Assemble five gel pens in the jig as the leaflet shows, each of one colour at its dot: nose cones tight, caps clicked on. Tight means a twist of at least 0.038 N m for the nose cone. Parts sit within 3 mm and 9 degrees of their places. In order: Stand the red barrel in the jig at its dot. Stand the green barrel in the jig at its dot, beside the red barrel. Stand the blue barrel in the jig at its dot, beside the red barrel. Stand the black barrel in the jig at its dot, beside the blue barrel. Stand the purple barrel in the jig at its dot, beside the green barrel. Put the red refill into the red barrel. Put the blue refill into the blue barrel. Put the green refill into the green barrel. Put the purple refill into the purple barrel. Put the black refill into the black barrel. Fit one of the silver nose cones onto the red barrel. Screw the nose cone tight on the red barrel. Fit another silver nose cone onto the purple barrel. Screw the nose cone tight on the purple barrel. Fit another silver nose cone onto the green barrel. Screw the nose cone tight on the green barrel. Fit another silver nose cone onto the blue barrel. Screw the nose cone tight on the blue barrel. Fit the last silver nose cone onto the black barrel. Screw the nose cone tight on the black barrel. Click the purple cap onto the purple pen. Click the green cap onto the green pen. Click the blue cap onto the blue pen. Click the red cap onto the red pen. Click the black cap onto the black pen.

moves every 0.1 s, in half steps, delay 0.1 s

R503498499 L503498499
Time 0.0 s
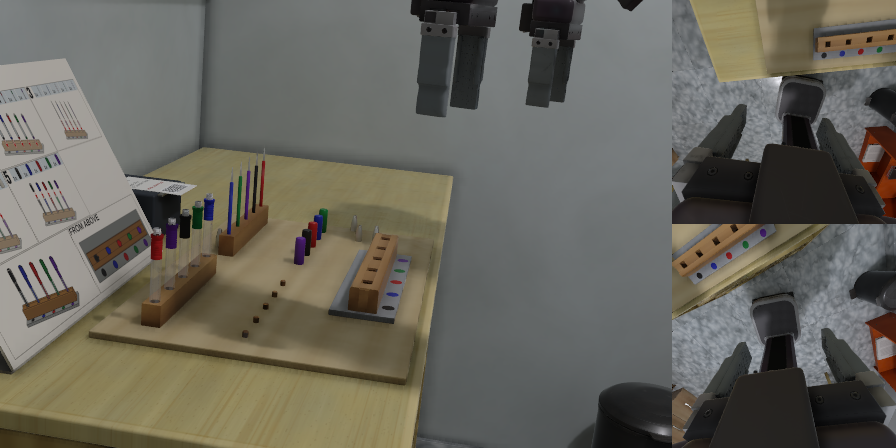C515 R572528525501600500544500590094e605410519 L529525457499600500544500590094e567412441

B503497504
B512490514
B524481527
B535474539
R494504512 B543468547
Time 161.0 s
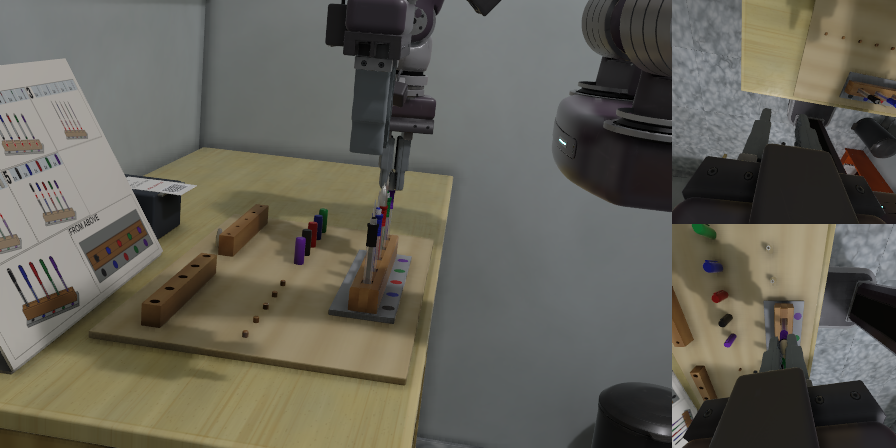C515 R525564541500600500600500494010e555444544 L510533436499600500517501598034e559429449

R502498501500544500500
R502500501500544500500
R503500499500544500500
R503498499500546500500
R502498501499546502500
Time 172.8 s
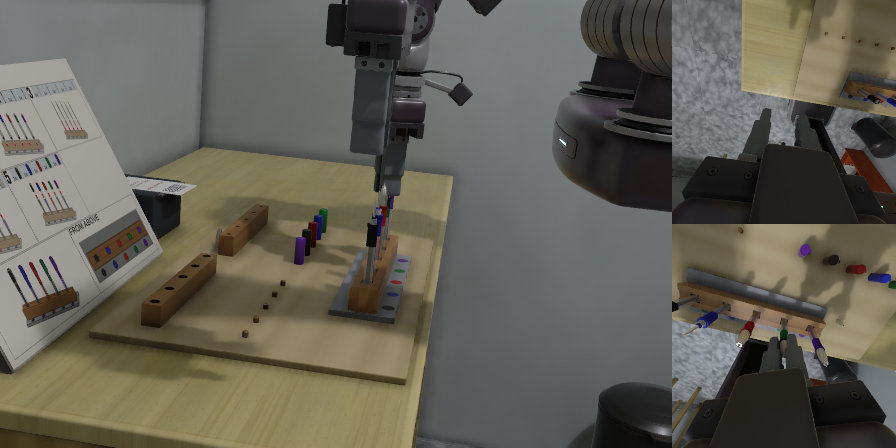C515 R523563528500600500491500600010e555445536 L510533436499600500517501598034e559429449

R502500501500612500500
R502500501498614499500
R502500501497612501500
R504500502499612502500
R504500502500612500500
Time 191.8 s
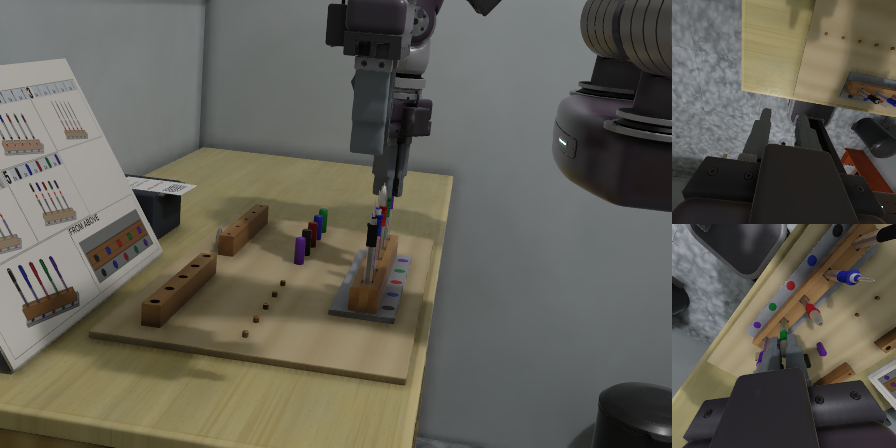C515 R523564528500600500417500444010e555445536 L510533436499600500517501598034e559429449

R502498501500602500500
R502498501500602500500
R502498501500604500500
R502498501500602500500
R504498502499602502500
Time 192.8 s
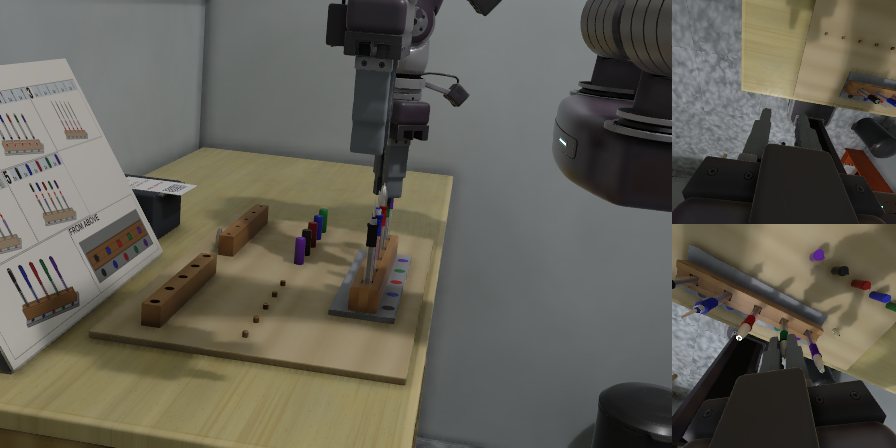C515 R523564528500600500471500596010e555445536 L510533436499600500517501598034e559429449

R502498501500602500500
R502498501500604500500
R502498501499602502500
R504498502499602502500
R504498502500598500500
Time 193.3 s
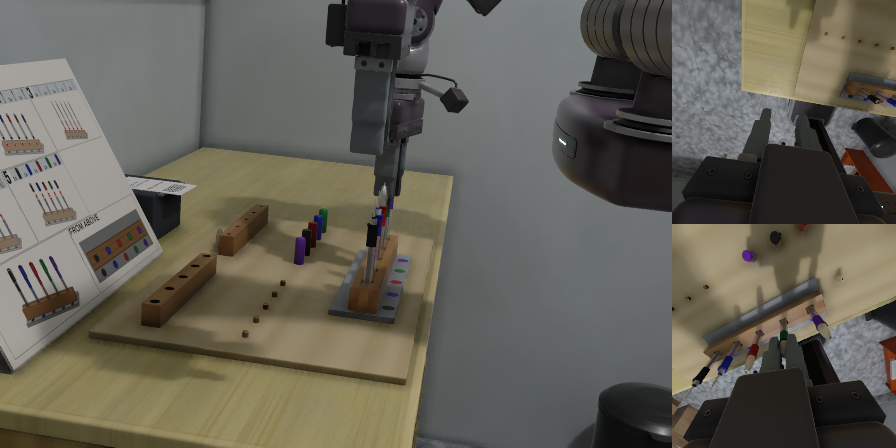C515 R523564528500600500559500580010e555445536 L510533436499600500517501598034e559429449

R502498501500580500500
R502498501500560500500
R502498501500548500500
R502498501500544500500
R502498501499532502500
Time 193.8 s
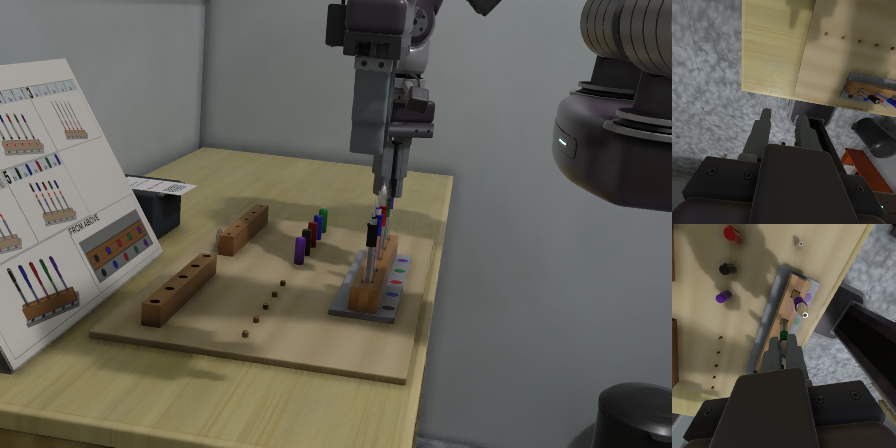C515 R523564528501600500595499531010e555445536 L510533436499600500517501598034e559429449

R504498502499522502500
R504498502500516500500
R502498501500494500500
hold
hold
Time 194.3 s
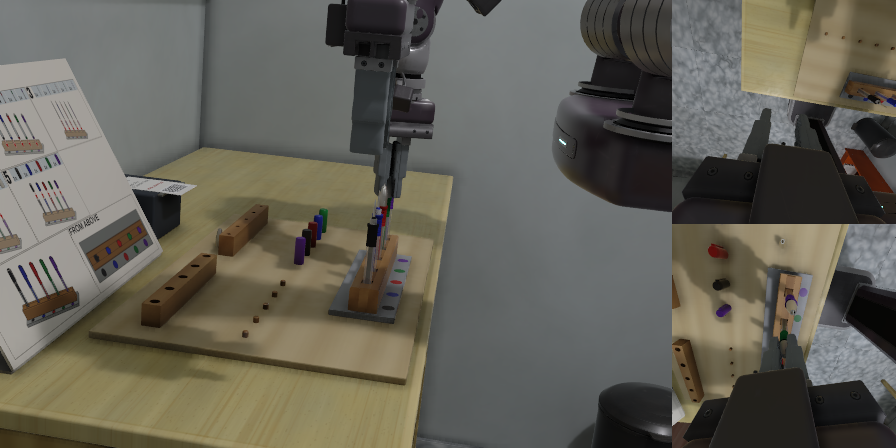C515 R523564528500600500598500521010e555445536 L510533436500600500517501598034e559429449

hold
hold
R502498501500500500524
hold
hold
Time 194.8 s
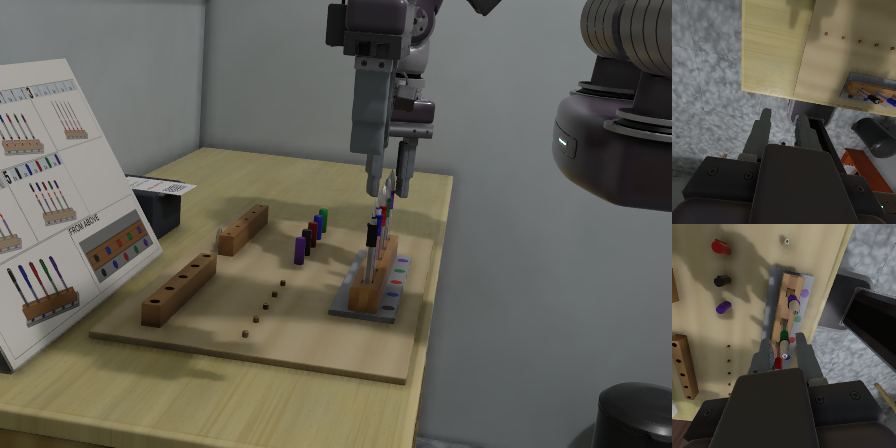C515 R523564528500600500598500521034e555445536 L510533436499600500517501598034e559429449

hold
R502498501500480500500
R502498501500436500500
R502500501500400500500
R504500502499388502500
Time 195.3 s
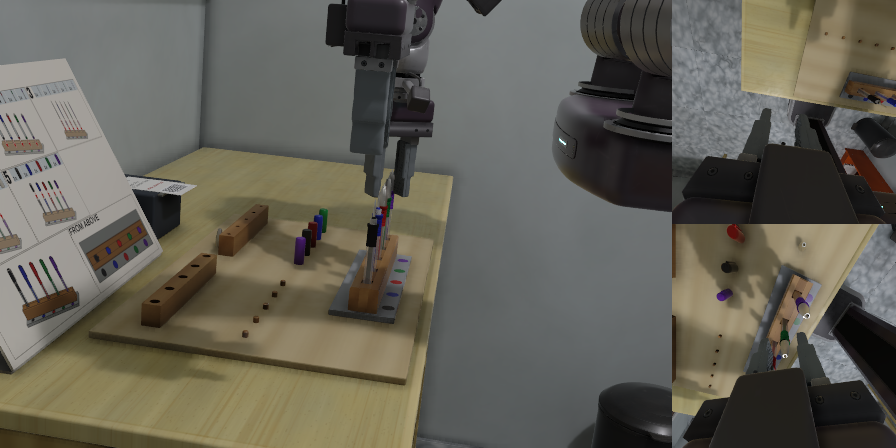C515 R523564528501600500581499558034e554445536 L510533436499600500517501598034e559429449

R504498502499386502500
R502498501502386501500
R502498501502386501500
R503498499500388500500
R502498501500386500500
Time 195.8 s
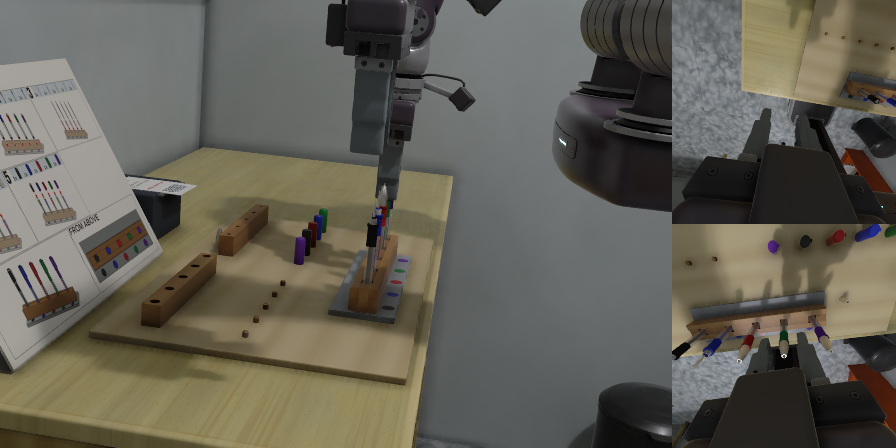C515 R523564528500600500491500600034e555445536 L510533436499600500517501598034e559429449

R502500501502384501500
R504492502502408501500
R504476502500452500500
R504458502
R502440505
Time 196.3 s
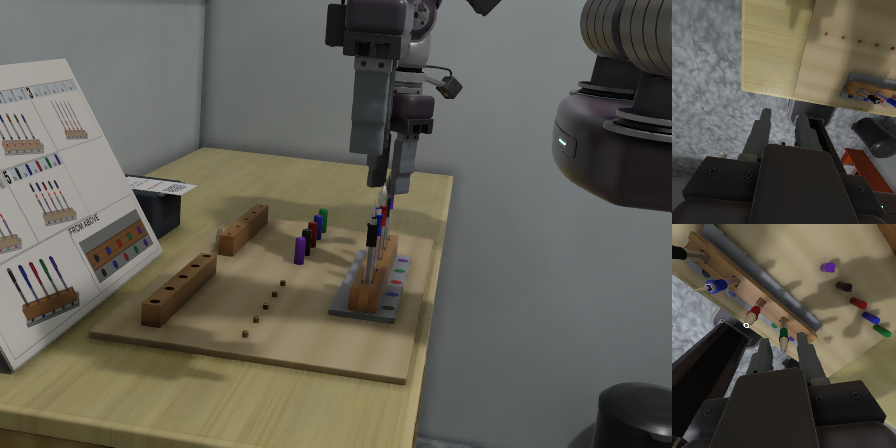C515 R523560528500600500433500574034e558442537 L510533436500600500517501598034e559429449

R503438517500498500500
R503452533500492500500
R503474551501484498500
R501494568501474498500
R500514579502466501500
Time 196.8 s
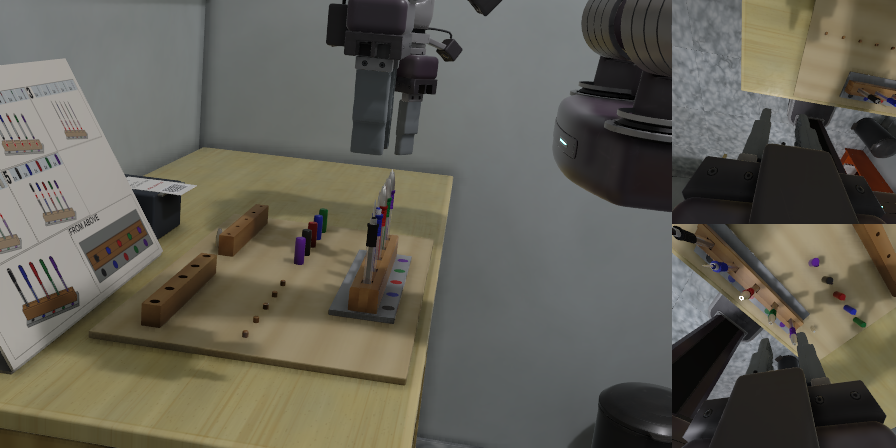C515 R523550538500600499425501566034e563436544 L510533436499600500517500598034e559429449

R502528580502464501500
R503536573503462499500
R502548566503462499500
R501562555502466501500
R502574535502472501500
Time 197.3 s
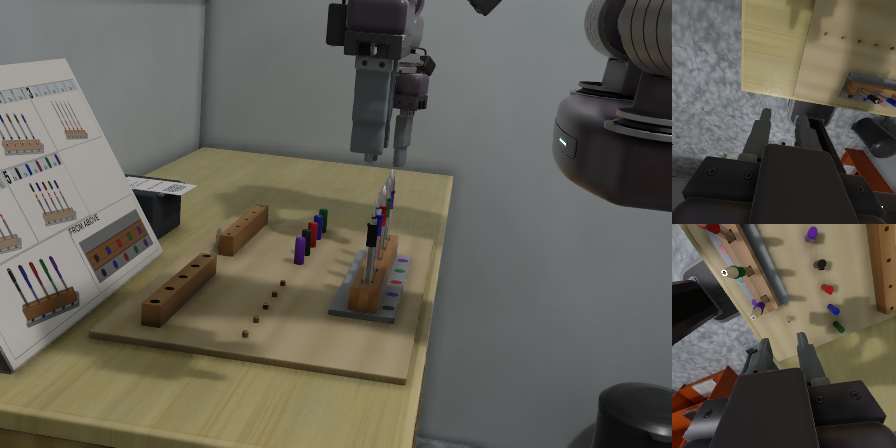C515 R523561556501600499407501538034e556443553 L510532436499600500517501598034e559429449

R503580517502480501500
R502574505
R502560501
R504542500
R502524501
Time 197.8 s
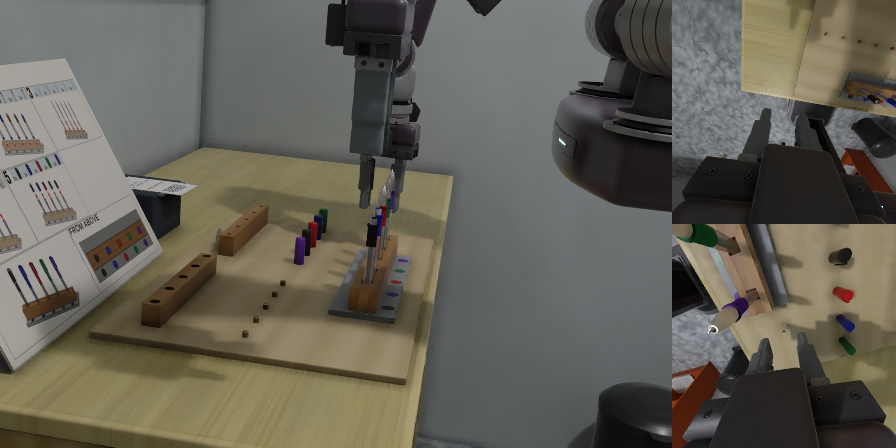C515 R523578558501600500404501529034e546455555 L510533436499600500517501598034e559429449

R502508501
hold
hold
hold
R502512501
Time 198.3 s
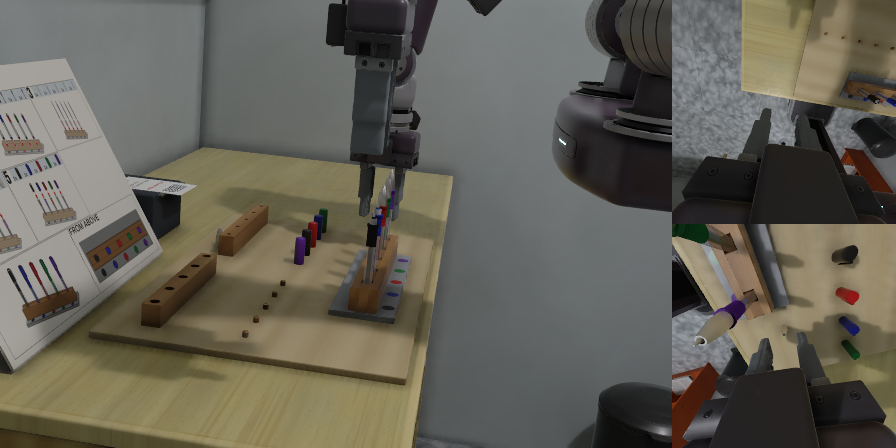C515 R523579558501600500404501529034e546456555 L510533436499600500517501598034e559429449

R502526501
R502538501
R500542500
R503538499
R503528499
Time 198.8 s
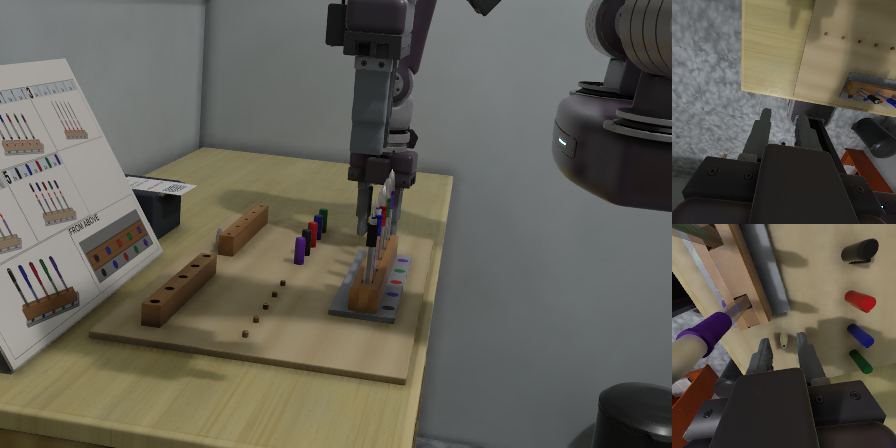C515 R523589558501600500404501530034e541464556 L510533436499600500517501598034e559429449

R503518499
R500510500
R502504501
R502500501
hold
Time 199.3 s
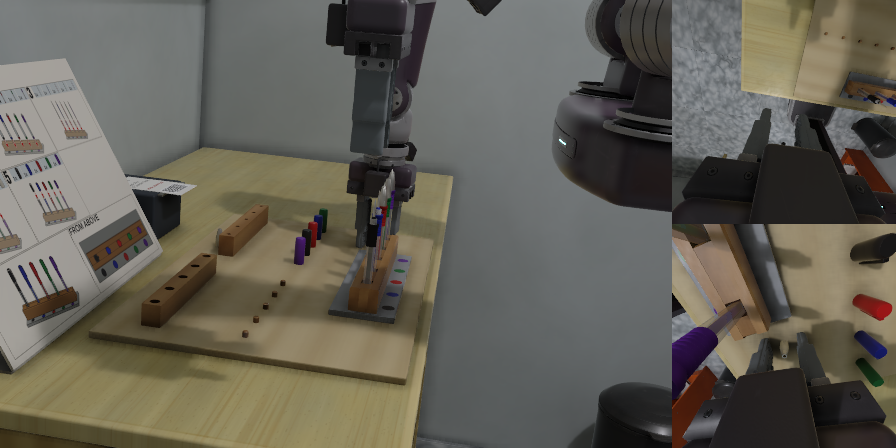C515 R523592558501600500404501530034e540467556 L510533436499600500517501598034e559429449

R502498501500500500466
hold
hold
hold
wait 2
R502484501500498500500
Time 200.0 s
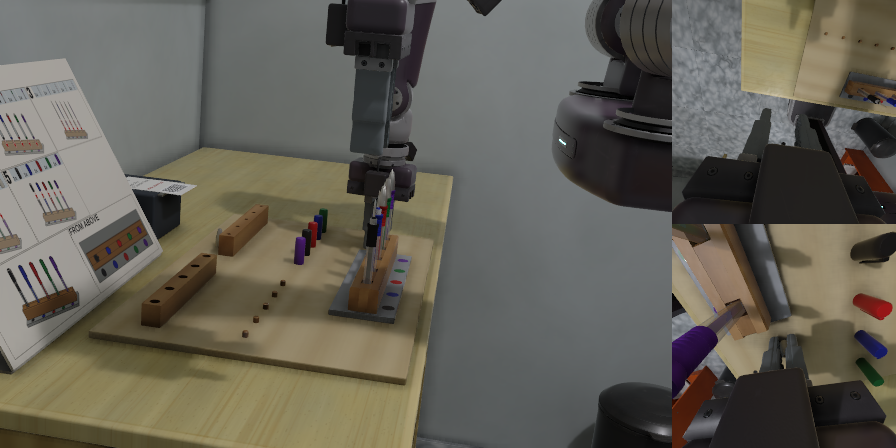C515 R523592558501600500404501530010e540467556 L510533436499600500517501598034e559429449

R502464501500494500500
R502436501500484500500
R503414499500474500500
R503400499500468500500
R503396499500466500500
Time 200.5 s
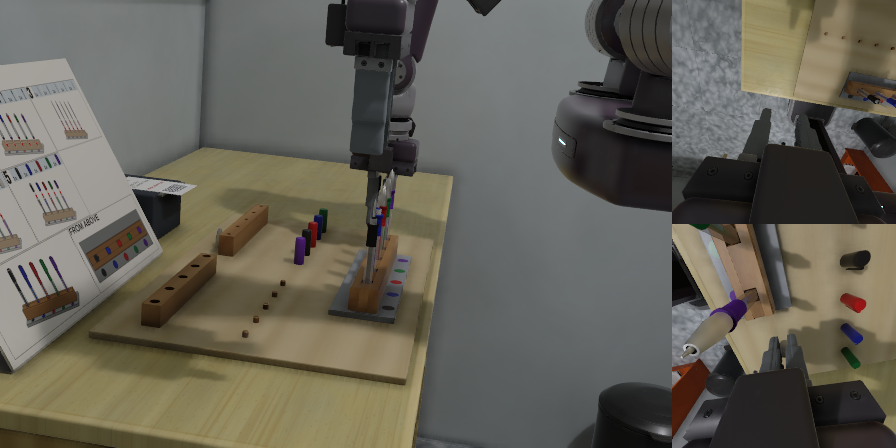C515 R523577558500600500401500516010e549452555 L510533436500600500517501598034e559429449

R502406496499470497500
R502418492499474497500
R498434477501476498500
R497448458500476500500
R495464435498474499500
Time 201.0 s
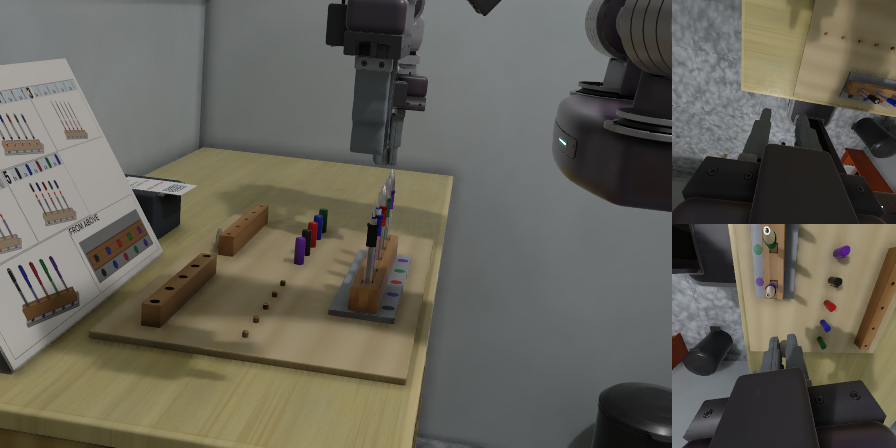C515 R523556554500600501400500491010e561439551 L510532436500600499517501598034e559429449

R495476417498472499500
R496488403498468499500
R495496396498466499500
R494500394498466499500
R494500394497466501500
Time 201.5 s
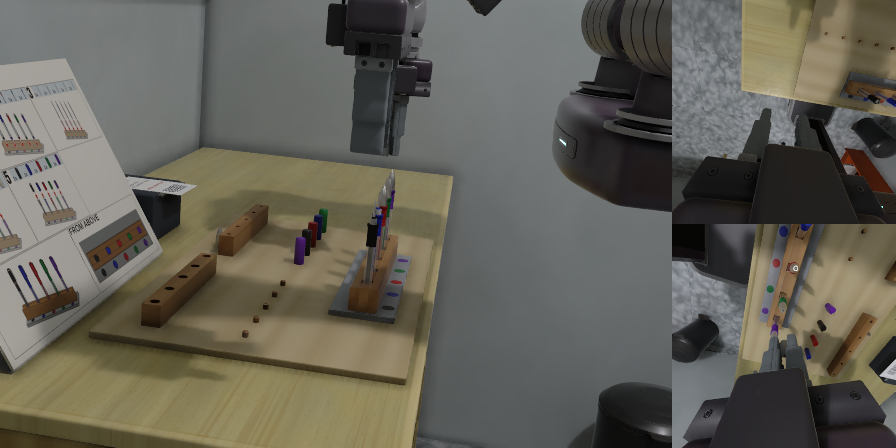C515 R521552531501600501407501464010e561438538 L510533436499600499517501598034e559429449

R495502396497466501500
R495502401497468501500
R495504414497474501500
R496508433498480499500
R499514459498488499500
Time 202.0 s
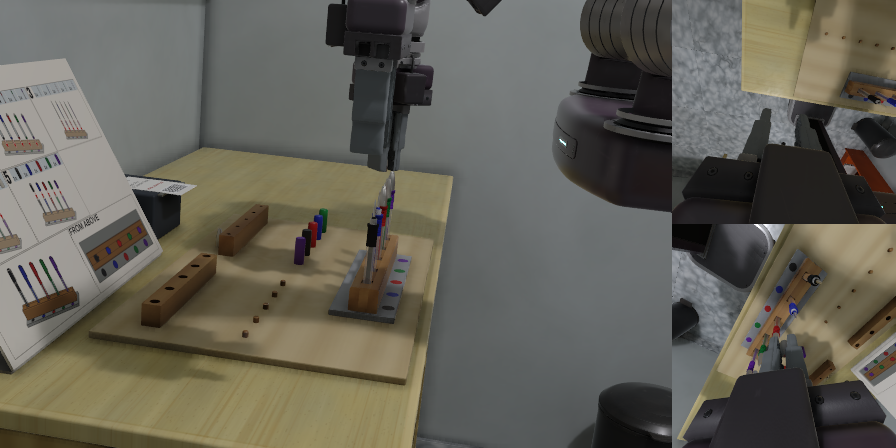C515 R519552507500600501420501441010e559443526 L510533436499600499517501598034e559429449

R501516480
R501510494
hold
hold
hold
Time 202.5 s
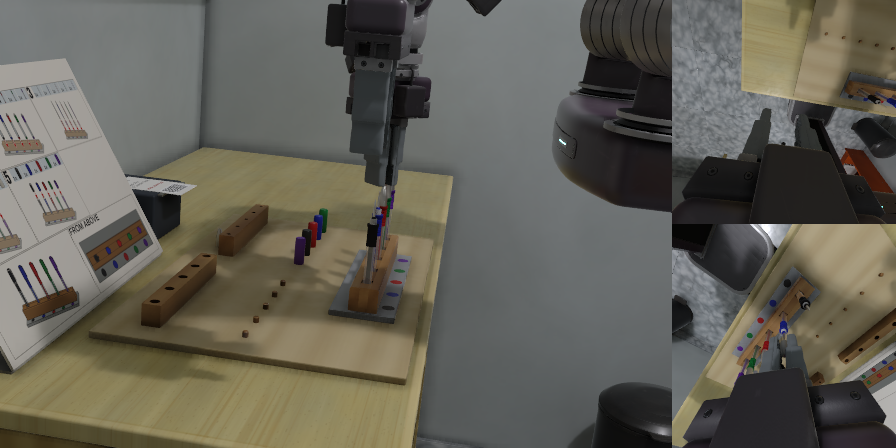C515 R518555502501600500422501438010e557444524 L510533436499600500517501598034e559429449

R504502502
R504506502
R504508502
R502510501
R502510501
R502510501
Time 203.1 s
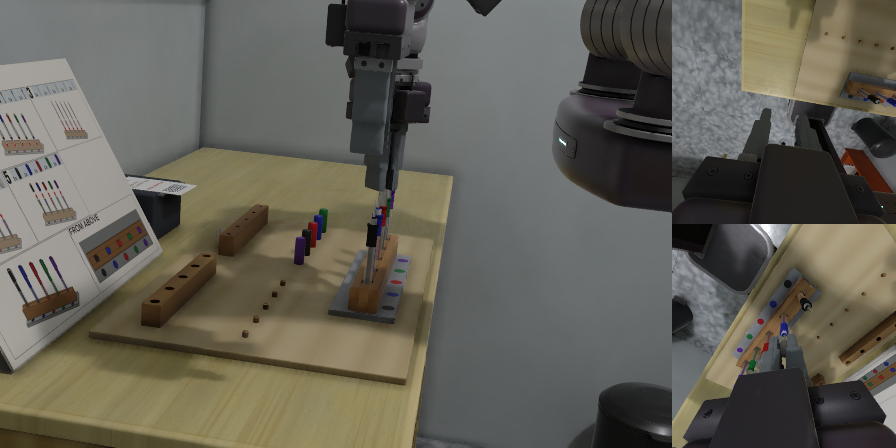C515 R518557502501600500422501438010e556446523 L510533436499600500517501598034e559429449

R503510504
R503510504
R504510502
R502510501
R502510501
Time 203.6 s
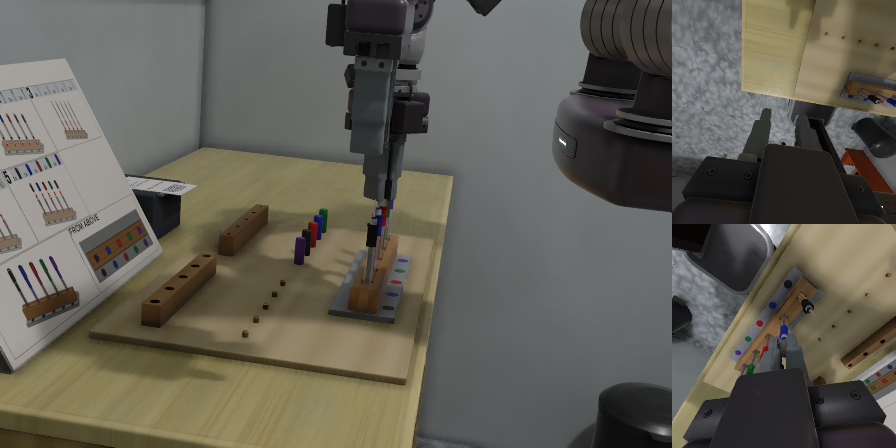C515 R519560502501600500422501438010e555448523 L510533436499600500517501598034e559429449

R502510501
R502510501
R502510501
R502506501
R504502502
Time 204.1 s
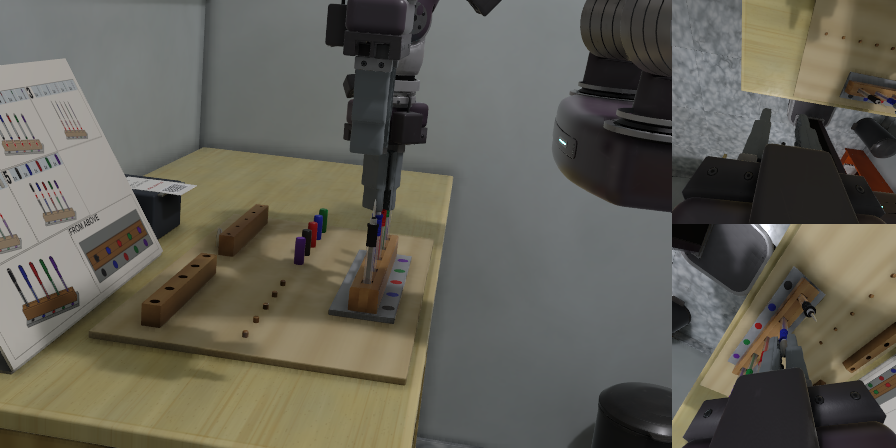C515 R518564502501600500422501438010e554450522 L510533436499600500517501598034e559429449

hold
hold
hold
R502500501500542500500
R502500501499586502500
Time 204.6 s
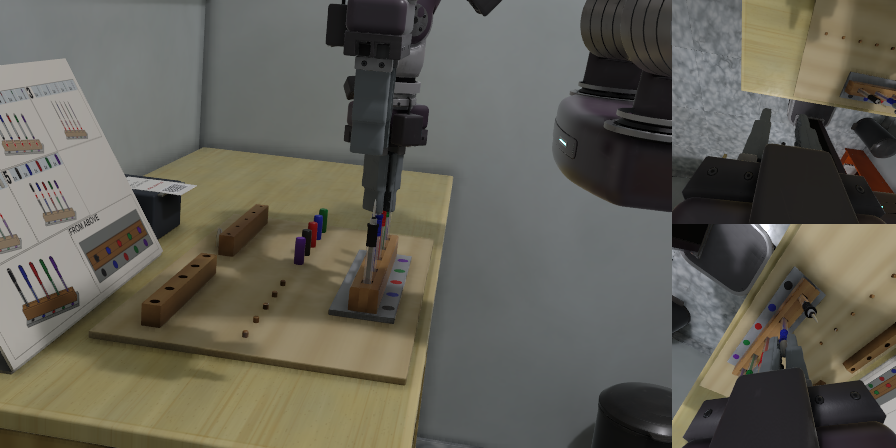C515 R518564502500600500420501440010e554450522 L510533436499600500517501598034e559429449

R502500501499604502500
R502500501498608499500
R502500501498608499500
R502500501500606500500
R502500501500604500500
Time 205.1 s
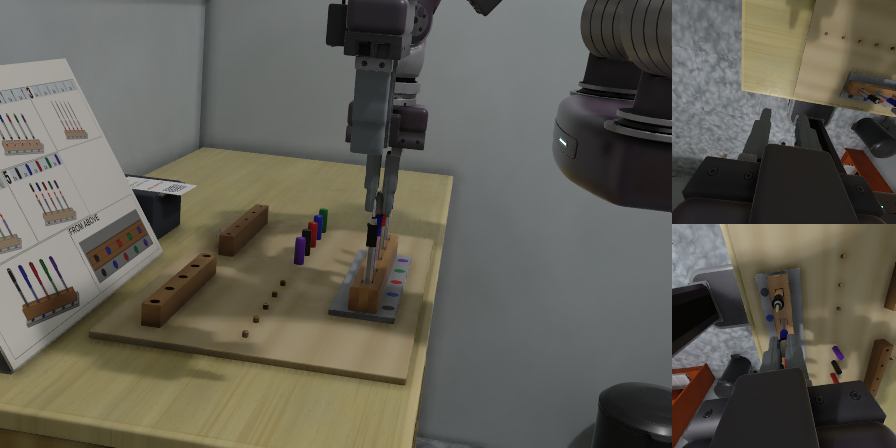C515 R518564502500600500405500531010e554450522 L510533436499600500517501598034e559429449

R502500501498606499500
R502500501497608501500
R502500501499606502500
R504500502500606500500
R502500501498606499500
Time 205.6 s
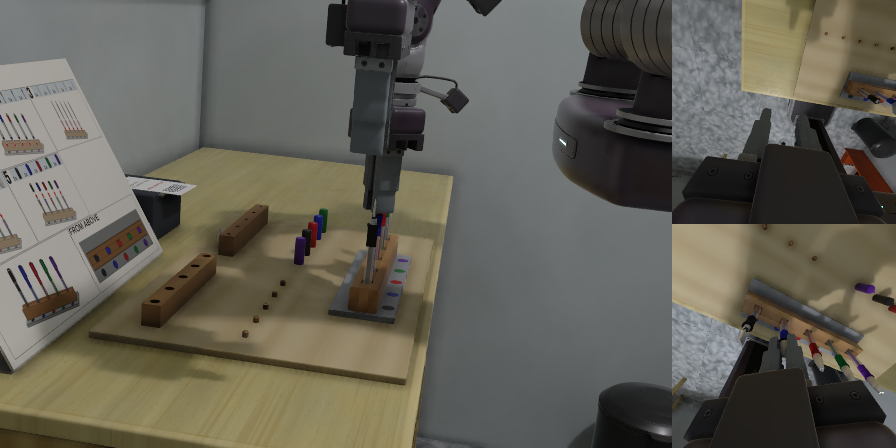C515 R518564502500600501471499596010e554450522 L510533436499600500517501598034e559429449

R502500501498608499500
R502500501500606500500
R502500501499606502500
R504500502499606502500
R504500502497606501500
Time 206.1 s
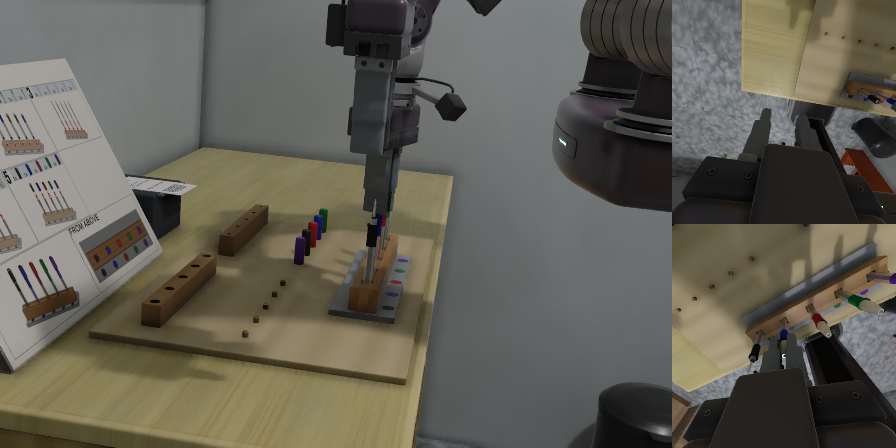C515 R518564502500600501563499578010e554450522 L510533436499600500517501598034e559429449

R502500501498608499500
R502500501498608499500
R502500501500606500500
R502500501500606500500
R502498501499606502500
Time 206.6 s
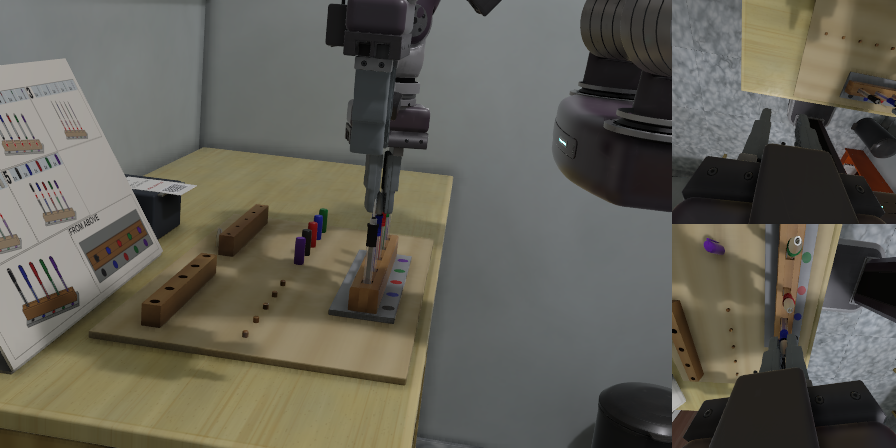C515 R518564502501600501600499491010e554450522 L510533436499600500517501598034e559429449

R504498502499606502500
R504498502499600502500
R502498501500564500500
hold
hold
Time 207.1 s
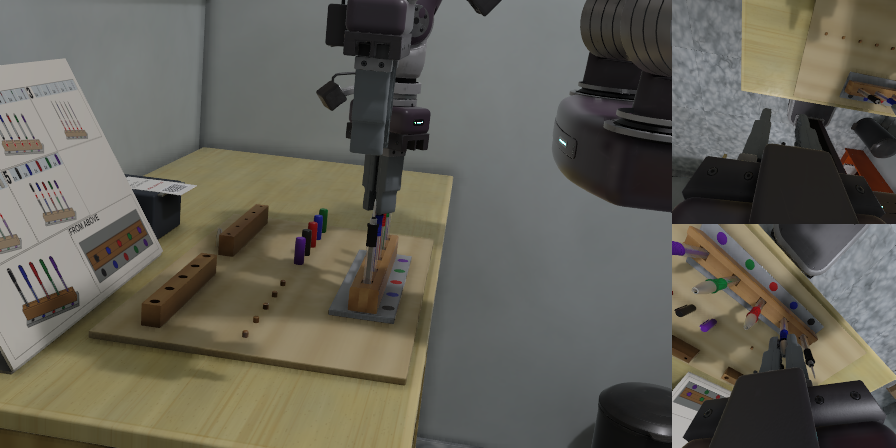C515 R519564502500600501565500424010e554450522 L510533436499600500517501598034e559429449

hold
R502498501500454500510
R502500501500408500509
R504500502500388500500
R504498502498386499500
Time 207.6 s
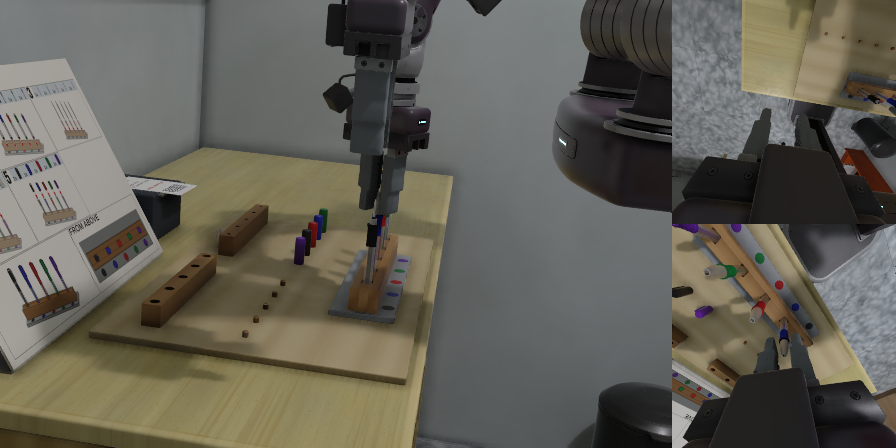C515 R518564502500600501591500458019e554450522 L510533436499600500517501598034e559429449

R501498503498386499500
R501498503499386502500
R504498502499386502500
R504498502500386500500
R502498501500386500500
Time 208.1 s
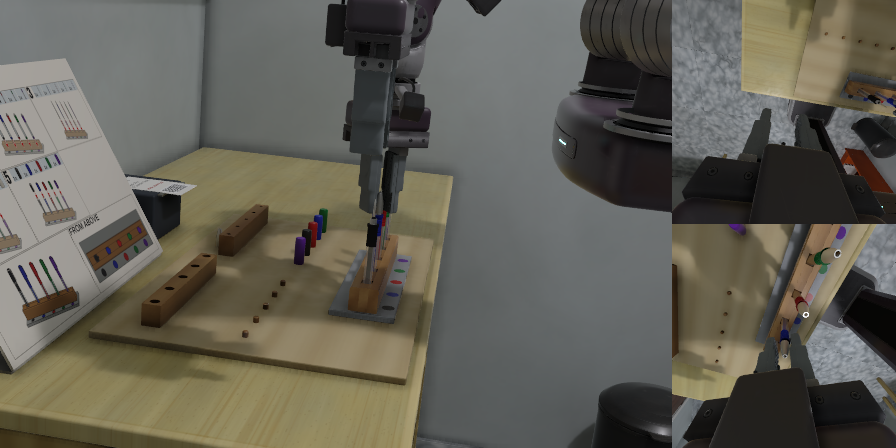C515 R519564502500600500582500557019e554450522 L510533436500600500517500598034e559429449

R502498501500386500500
R504498502502386501500
R504498502502388501500
R502498501500386500500
R502498501500386500500
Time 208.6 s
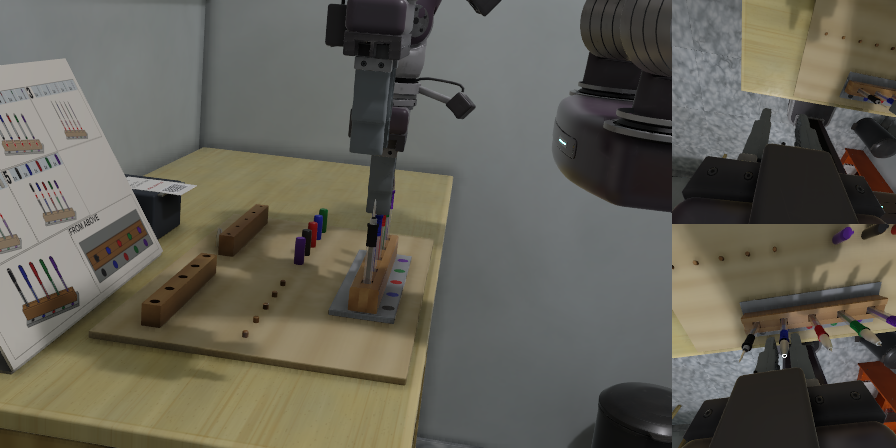C515 R519564502500600500492500600019e554450522 L510533436499600500517500598034e559429449

R501500503500386500500
R504500502500386500500
R504498502500386500500
R504498502502386501500
R501498503502386501500
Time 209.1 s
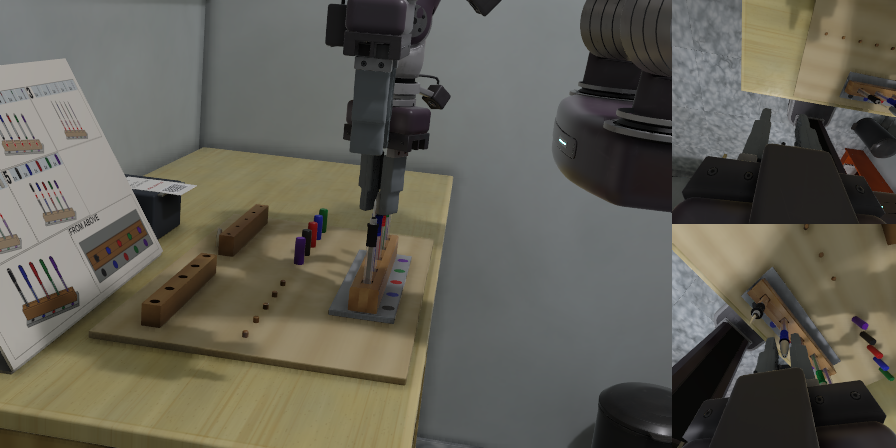C515 R519564502501600500410501543019e554450522 L510533436500600500517500598034e559429449

R502498501500386500500
R502498501500386500500
R504498502499386502500
R504498502499386502500
R502498501500388500500
